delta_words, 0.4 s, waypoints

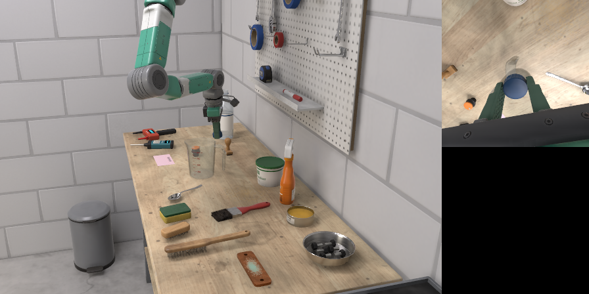R -19 588 1755, 8 99 11, -9 11 -99, 37. Base. Camera 783, 0 35 94, 100 1 0

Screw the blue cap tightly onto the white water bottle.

R left 8 up 33 away 144 tipaway 4 ccw 14 tipright 5 close 10
